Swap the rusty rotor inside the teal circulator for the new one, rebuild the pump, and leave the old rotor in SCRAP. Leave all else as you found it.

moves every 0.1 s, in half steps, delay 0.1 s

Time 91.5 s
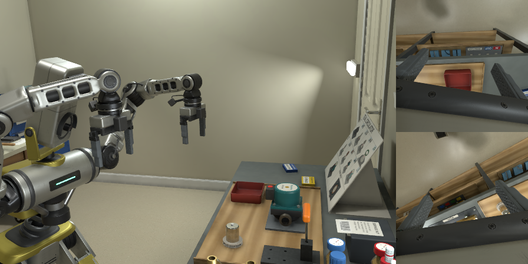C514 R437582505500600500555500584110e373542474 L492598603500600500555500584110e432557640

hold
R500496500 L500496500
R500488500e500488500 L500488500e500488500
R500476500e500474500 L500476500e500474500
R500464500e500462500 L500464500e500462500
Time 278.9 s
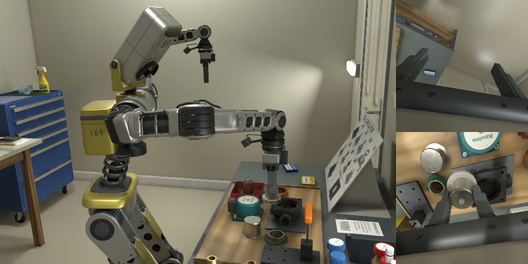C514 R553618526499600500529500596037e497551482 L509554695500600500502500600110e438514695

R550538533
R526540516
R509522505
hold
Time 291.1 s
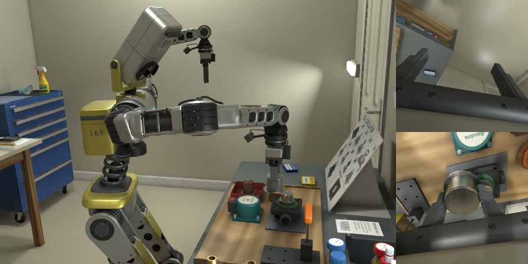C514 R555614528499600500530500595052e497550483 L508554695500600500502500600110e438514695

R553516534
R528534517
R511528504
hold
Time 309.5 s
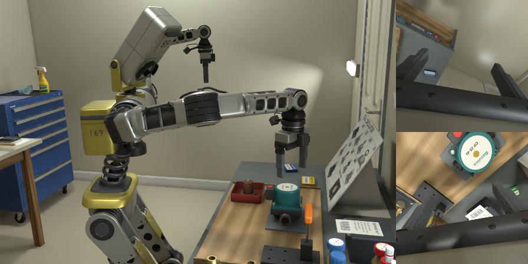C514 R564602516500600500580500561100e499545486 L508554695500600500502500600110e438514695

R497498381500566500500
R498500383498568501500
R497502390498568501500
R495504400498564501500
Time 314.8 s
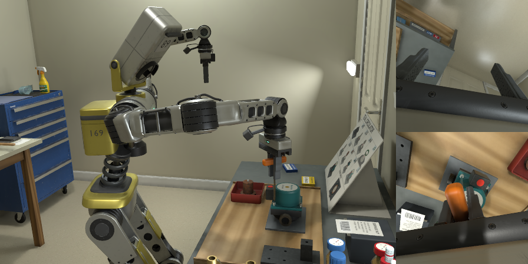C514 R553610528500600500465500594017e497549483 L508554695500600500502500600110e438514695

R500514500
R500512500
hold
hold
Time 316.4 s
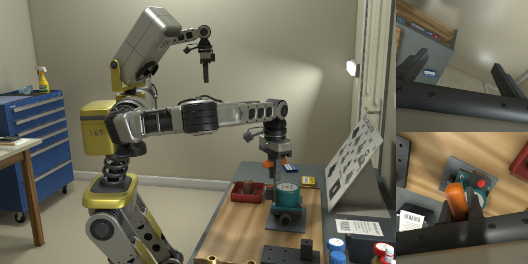C514 R553611528500600500465500594017e498549483 L508554695500600500502500600110e438514695

R497504499
R498504496
hold
R501504497
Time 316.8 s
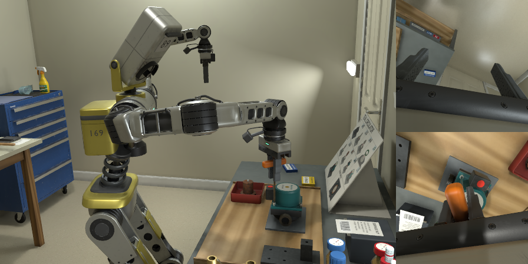C514 R553611528501600500465500594017e497549482 L508554695500600500502500600110e438514695

hold
R504504498
R502506499
R500510500
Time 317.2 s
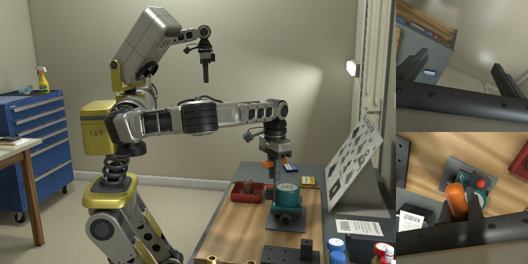C514 R553611528500600500465499594017e497550483 L508554695500600500502500600110e438514695

hold
R500510500
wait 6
R502506499
R504504498
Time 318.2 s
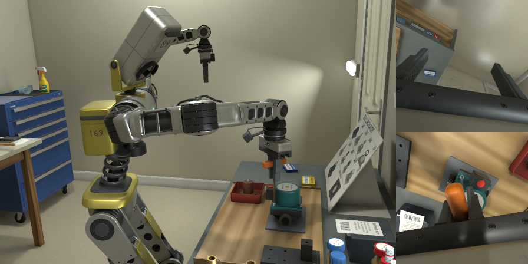C514 R553611528500600500465500594017e498550483 L508554695500600500502500600110e438514695

R504504500
R504504503
R500504504
R495504504
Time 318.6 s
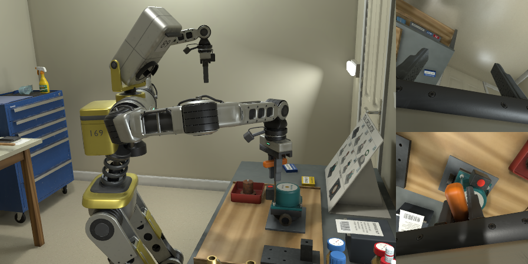C514 R554611528500600500465500594017e498550483 L508554695500600500502500600110e438514695

R495504503
R493504499
R496504495
R497504495
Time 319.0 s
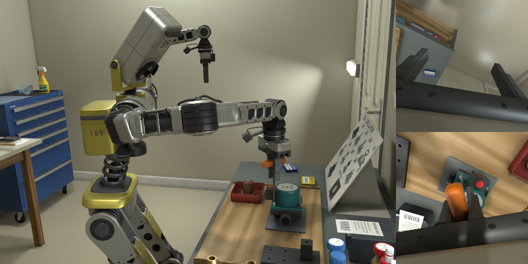C514 R553611529501600500465500594017e497550483 L508554695500600500502500600110e438514695

R501504493
R505502496
R505502497
R506502499
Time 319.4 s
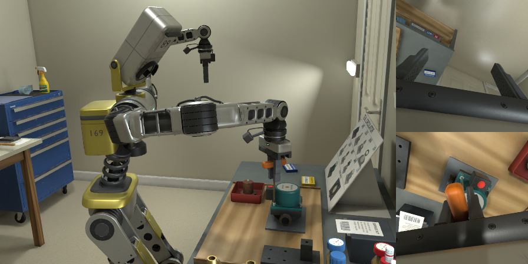C514 R553611528500600501465499594017e497550482 L508554695500600500502500600110e438514695

R503504501
R501506502
hold
R500506500
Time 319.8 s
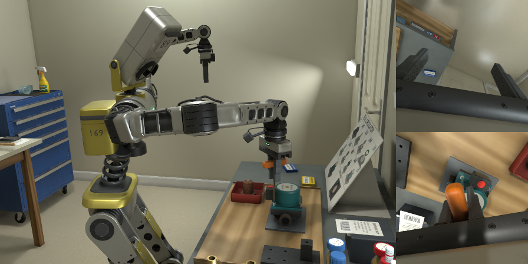C514 R553611528500600500465500594017e498550483 L508554695500600500502500600110e438514695

hold
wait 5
R501506502500508500500
R501508502500546500500
R501508502500586500500e499490503
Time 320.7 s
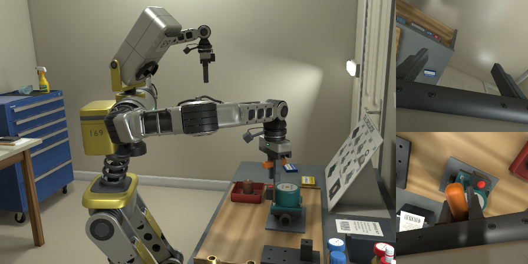C514 R553611528500600500467500595017e498550483 L508554695500600500502500600110e438514695

R502504499500606500500
R502502499500612500500
R502502499499612498500
R502502499499612498500
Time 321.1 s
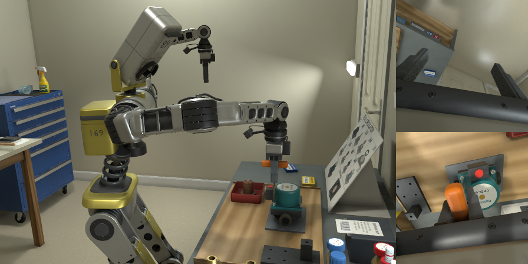C514 R553612528499600500536500593017e498548483 L508554695500600500502500600110e438514695

R502502499499612498500e499488503
R502502499499612498500
R502502499499612498500
R501502497499612498500e499488503
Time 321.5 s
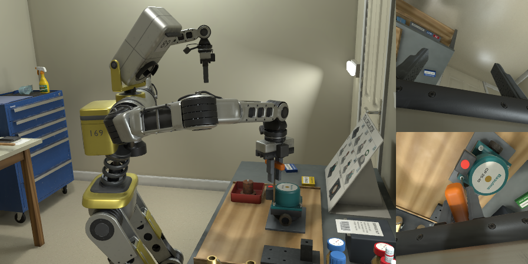C514 R553612528500600500593500537017e497547484 L508554695500600500502500600110e438514695

R501502497499612498500
R501502497497612499500
R501502497498612501500
R501502497498612501500e498486505
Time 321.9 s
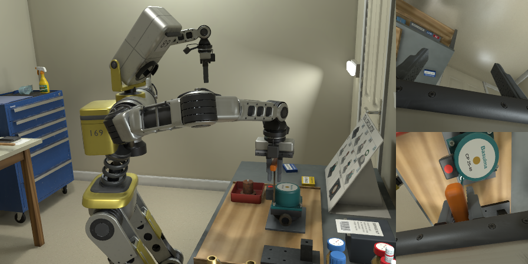C514 R553612528500600501590500457017e497545484 L508554695500600500502500600110e438514695

R499502498497612499500
R499502498497612499500
R499502498498612501500e499484507
R499502498498612501500
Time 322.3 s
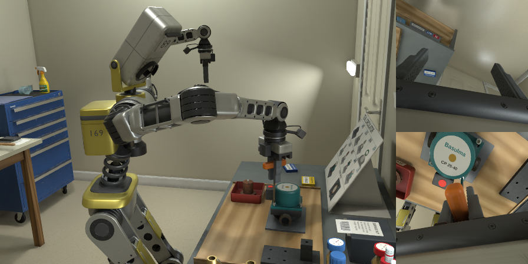C514 R553612528500600501530500405017e497542485 L508554695500600500502500600110e438514695

R499502498498612501500
R499502498498612501500
R499502498498612501500
R498502501498612501500e502498504
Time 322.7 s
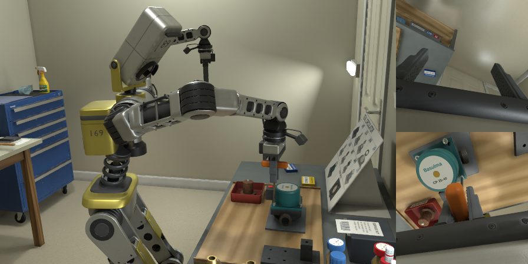C514 R553612528500600501450501413017e497539486 L508554695500600500502500600110e438514695

R498502501498612501500
R500502500498612501500e503504501
R500502500501612502500
R500502500501612502500
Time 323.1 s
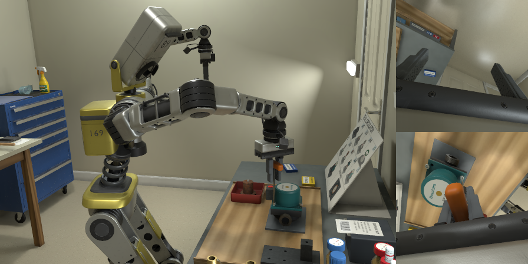C514 R553612528501600500403501477017e497539487 L508554695500600500502500600110e438514695

R500502500500612500500
R500502500498604501500
R500502500498566501500
R500502500500526500500
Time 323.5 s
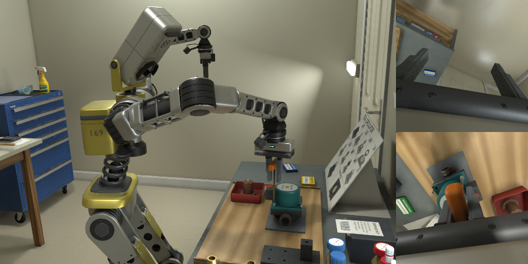C514 R553612528500600500416500554017e497537488 L508554695500600500502500600110e438514695

hold
hold
hold
hold
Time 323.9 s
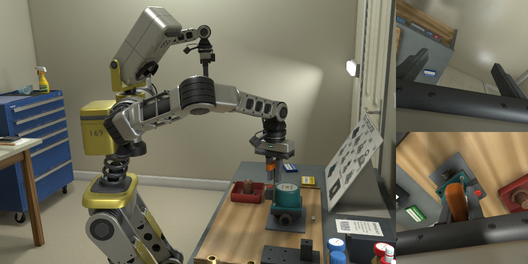C514 R553612528500600500423500564017e497537488 L508554695500600500502500600110e438514695

hold
hold
R500494500500482500500
R500488500500462500500
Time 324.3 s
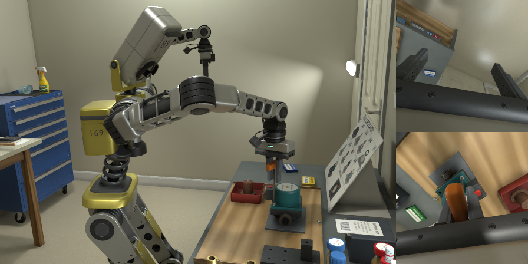C514 R553612528500600500423500564017e497537488 L508554695500600500502500600110e438514695

R500488500500434500500
R500494500500410500500
R500500500500396500500
R502500499500394500500
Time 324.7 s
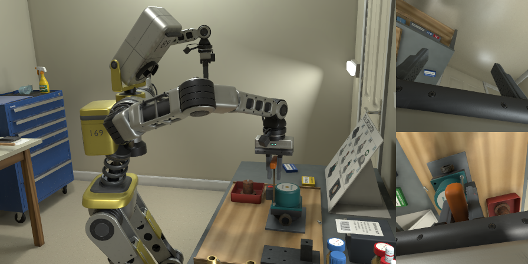C514 R553611528500600500403500524017e496538487 L508554695500600500502500600110e438514695

R500500500500396500500
R500500500500396500500
R500500500500394500500e501508497
R500500500500394500500
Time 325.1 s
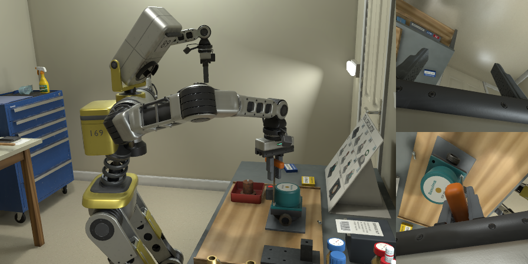C514 R553611528500600500414500449017e497542485 L508554695500600500502500600110e438514695

R502498499500394500500
R502500499500394500500
R500500500500396500500
R500500500500396500500e501508497
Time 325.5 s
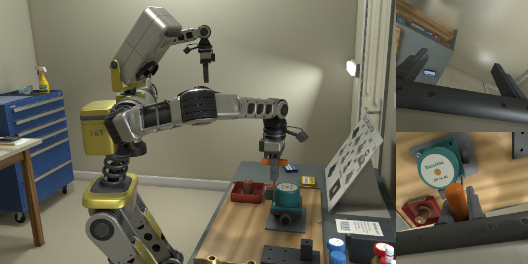C514 R553610528500600500465500406017e497544484 L508554695500600500502500600110e438514695

R500500500500394500500
R500500500500394500500
R500500500500396500500e502506499
R500500500500396500500
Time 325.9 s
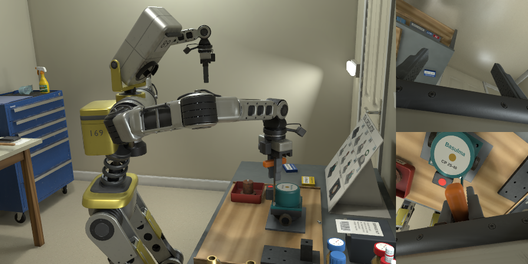C514 R553611528500600500549500413017e497546484 L508554695500600500502500600110e438514695

R501500502500394500500
R501500502501394502500
R500500500500394500500
R500500500500394500500e499504498
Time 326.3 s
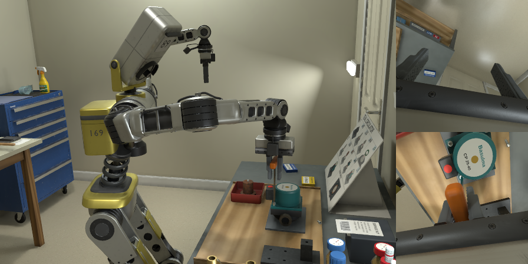C514 R553611528500600500596500472017e497548483 L508554695500600500502500600110e438514695

R500500500500394500500
R501498502500396500500
R500500500500396500500
R500500500500394500500e499502498
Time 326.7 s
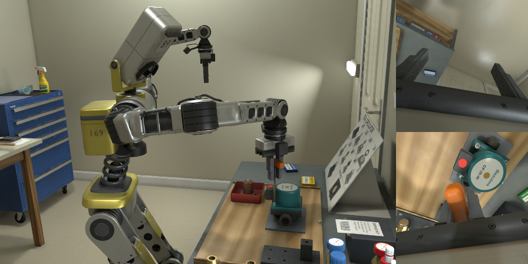C514 R553611528500600500588500547017e497549483 L508554695500600500502500600110e438514695

R500500500501394502500
R498500501500400500500
R500508500500422500500
R500514500500448500500
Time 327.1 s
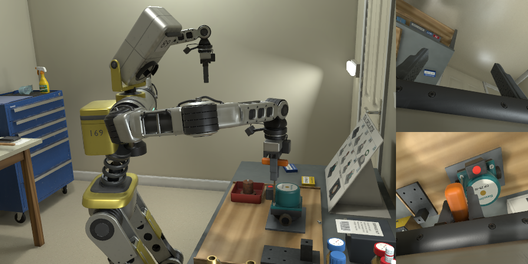C514 R553611528500600500532500595017e498550483 L508554695500600500502500600110e438514695

R500510500500474500500
R500504500
hold
hold
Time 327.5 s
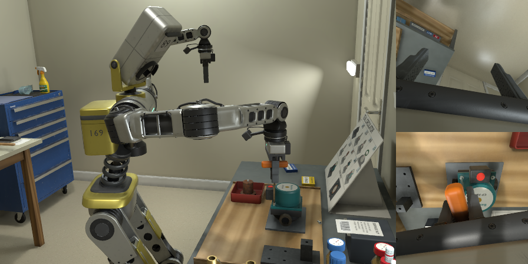C514 R553612528500600500508500600017e498552482 L508554695500600500502500600110e438514695

R500502500500544500500
R500502500500590500500
R500502500500610500500e503488505
R502502499500612500500
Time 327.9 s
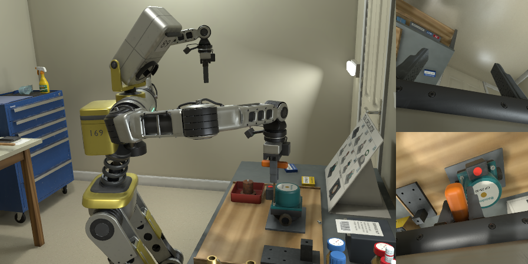C514 R553612528500600500548500588017e498552482 L508554695500600500502500600110e438514695

R502502499500612500500
R502502499500612500500
R502502499500610500500
R502502499500610500500e499490503
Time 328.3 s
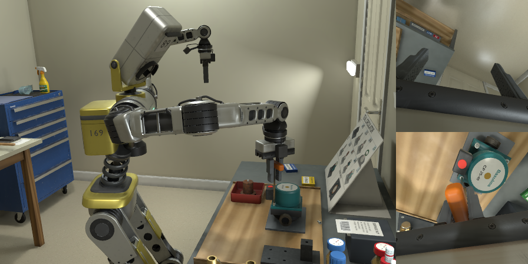C514 R553612528500600500597500525017e498550483 L508554695500600500502500600110e438514695

R500502500499612498500
R500502500499612498500
R501502497500612500500
R501502497500612500500e499490503
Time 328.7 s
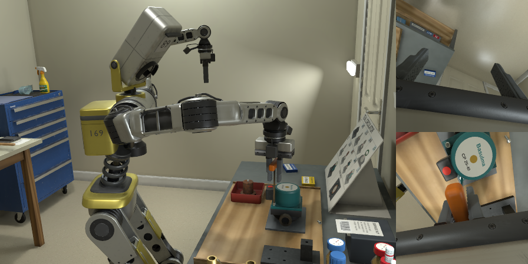C514 R553612528500600500585500447017e497548483 L508554695500600500502500600110e438514695

R500502500498612501500
R500502500497610499500
R499502498499610498500
R499502498500612500500e499488503
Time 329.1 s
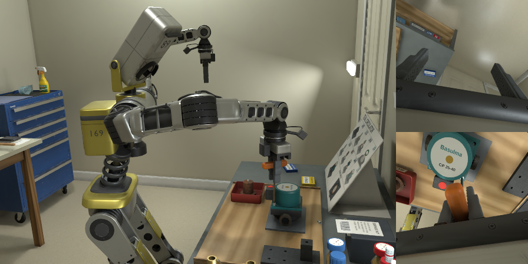C514 R553612528500600500519500402017e497546484 L508554695500600500502500600110e438514695

R500502500500612500500
R500502500498610501500
R500502500498610501500
R500502500500612500500e502486508
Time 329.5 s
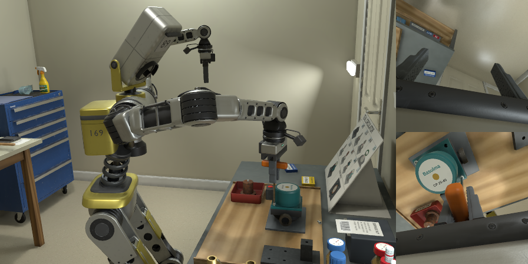C514 R553612528500600500442500419017e497544484 L508554695500600500502500600110e438514695

R500502500500612500500
R500502500498612501500
R500502500498610501500
R500502500500610500500
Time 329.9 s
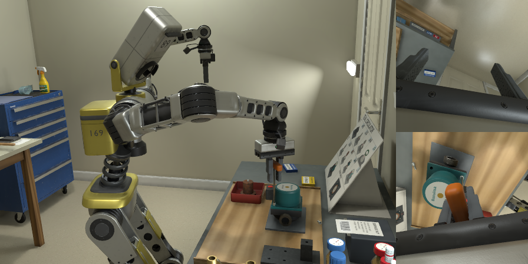C514 R553612528500600500401500487017e497541486 L508554695500600500502500600110e438514695

R500502500500612500500e500484509
R500502500500604500500
R500502500500566500500
hold
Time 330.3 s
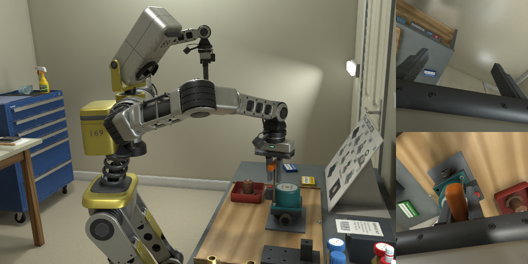C514 R553612528500600500419500559017e497538487 L508554695500600500502500600110e438514695

R500502500500504500500
hold
hold
R500494500498482501500
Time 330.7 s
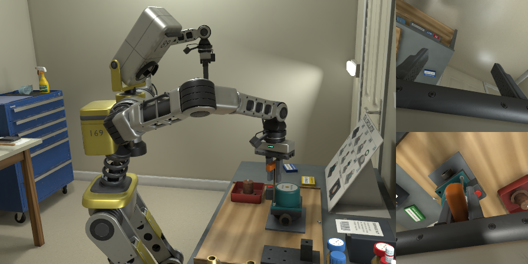C514 R553612528500600500422500563017e497538487 L508554695500600500502500600110e438514695

R500488500498462501500
R500488500500434500500
R500494500500410500500
R500500500500396500500
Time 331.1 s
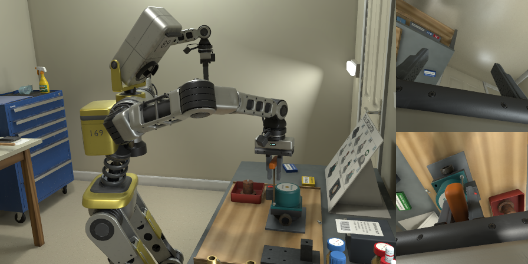C514 R553611528500600500408500540017e497539487 L508554695500600500502500600110e438514695

R500500500500394500500
R500500500500394500500e500508496
R500500500500396500500
R500500500500396500500
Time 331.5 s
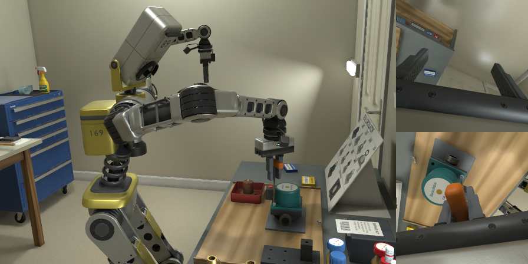C514 R553611528500600500410500456017e497541485 L508554695500600500502500600110e438514695

R501500497500394500500
R502500499500394500500
R500500500500396500500e502506499
R500500500500396500500
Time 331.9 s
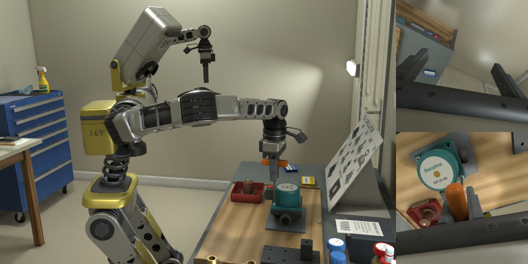C514 R553611528500600500457500410017e497544484 L508554695500600500502500600110e438514695

R500498500500394500500
R500500500500394500500
R500500500500394500500
R500500500500394500500
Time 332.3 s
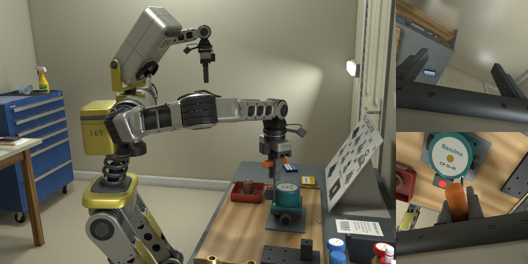C514 R553611528500600500541500409017e497546484 L508554695500600500502500600110e438514695

R500500500500394500500e503504501
R502500499500396500500
R501498502500396500500
R500500500500394500500
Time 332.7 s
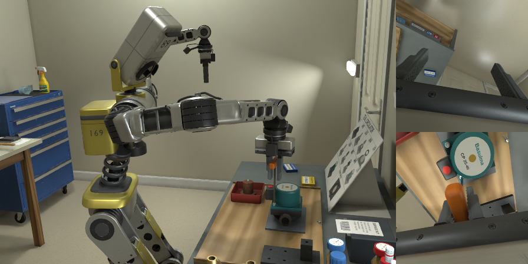C514 R553611528500600500593500464017e497547483 L508554695500600500502500600110e438514695

R500500500500394500500
R500500500500394500500e504502503
R500500500500396500500
R501500502500396500500
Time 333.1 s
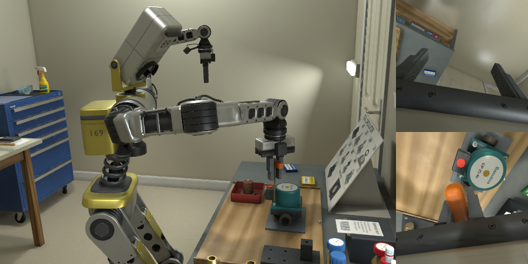C514 R553611528500600500592500540017e497549483 L508554695500600500502500600110e438514695

R500500500500394500500
R500500500498394501500
R498500501498398501500
R499508503500422500500
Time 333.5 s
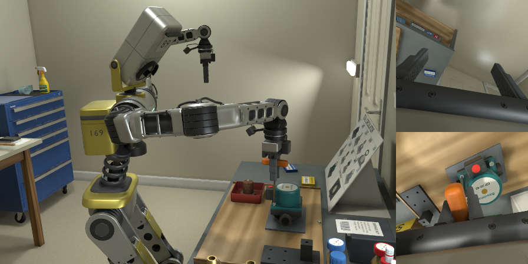C514 R553611528500600500539500592017e498551483 L508554695500600500502500600110e438514695

R500514500500448500500e500502500
R499510498500474500500
R500502500
hold
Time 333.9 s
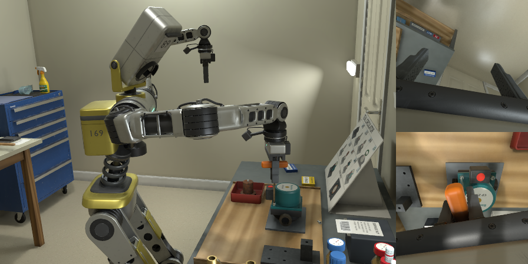C514 R553612528500600500506500600017e498552483 L508554695500600500502500600110e438514695

hold
R500502500500546500500
R502502499500590500500
R502502499500610500500
R502502499500612500500
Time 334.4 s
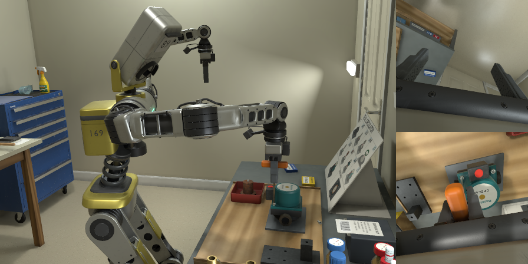C514 R553612528500600500537500593017e498552483 L508554695500600500502500600110e438514695

R502502499500612500500e498490501
R499502498499612498500
R499502498499612498500
R501502497500610500500
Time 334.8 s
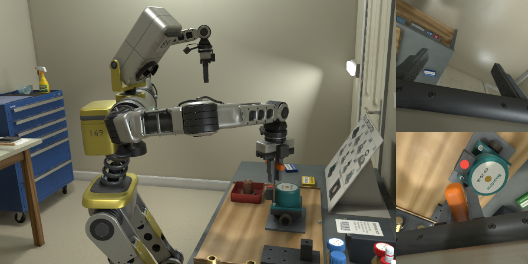C514 R553613528499600500589500545017e498550483 L508554695500600500502500600110e438514695

R502502499500610500500e499490503
R500502500500612500500
R500502500499612498500
R500502500500612500500
